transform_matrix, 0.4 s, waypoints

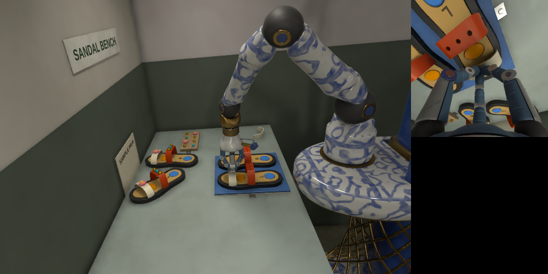R 425 -97 72, 0 0 -100, 87 49 0, 1, tips 0 -8 144, 8 6 144, -6 4 144. Base. Camera 444 767 638, 8 -89 -44, -100 -4 -9
matrix: -0.492 0.871 0.003 0.425 0.871 0.492 0.002 -0.097 0.001 0.003 -1.000 0.072; gripper: 0.001; thumb: 0.000 -0.008 0.144; index: 0.008 0.006 0.144; middle: -0.006 0.004 0.144
base: 0.000 0.000 0.000

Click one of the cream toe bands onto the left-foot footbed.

matrix: -0.491 0.871 -0.003 0.425 0.871 0.491 0.003 -0.096 0.004 -0.001 -1.000 0.066; gripper: 0.007; thumb: 0.000 0.005 0.137; index: -0.011 -0.007 0.132; middle: 0.011 -0.007 0.132
